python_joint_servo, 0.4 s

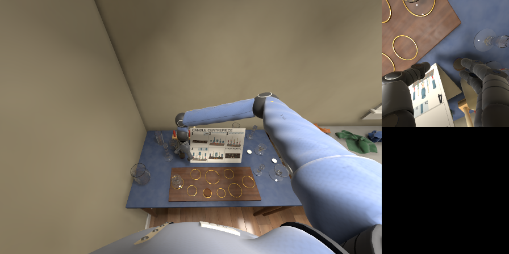R joints 75 16 -108 96 -70 -16 122, 641 42 110, -1 0 -100, 68 73 -1, 70, tips 0 -47 176, 15 45 178, -15 46 178. Torso joints 910. Base. Camera 138 -5 985, 68 -1 -74, -1 -100 0
arm.servo_j([1.306, 0.274, -1.881, 1.670, -1.221, -0.284, 2.132])
arm.gripper.move(0.070)
arm.move_thumb(0.000, -0.047, 0.176)
arm.move_index(0.015, 0.045, 0.178)
arm.move_middle(-0.015, 0.046, 0.178)
torso.move(0.910)
base.move(0.000, 0.000, 0.000)

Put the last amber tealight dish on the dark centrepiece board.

arm.servo_j([1.262, 0.218, -1.867, 1.481, -1.177, -0.267, 2.150])
arm.move_index(0.015, 0.046, 0.178)
